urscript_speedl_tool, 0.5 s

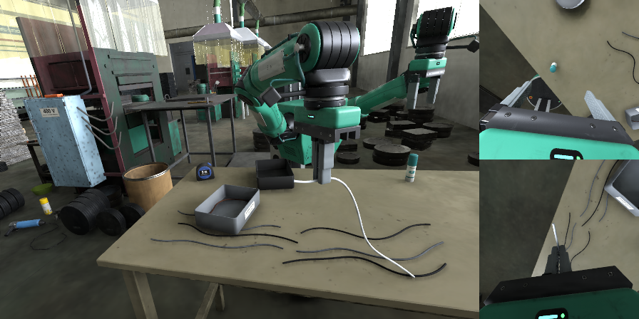R 132 183 388, -1 100 -6, -34 5 94, 3. L 538 126 734, 0 100 0, -85 0 -53, 110. Camera 398, -3 34 94, 100 8 0

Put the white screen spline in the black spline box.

speedl(in_tool([-0.013, 0.064, -0.184, 0.08, 0.05, -0.64]), a=5) # right
rq_move(247) # right
speedl(in_tool([0.000, 0.000, 0.000, 0.00, 0.00, 0.00]), a=5) # left
rq_move(0) # left
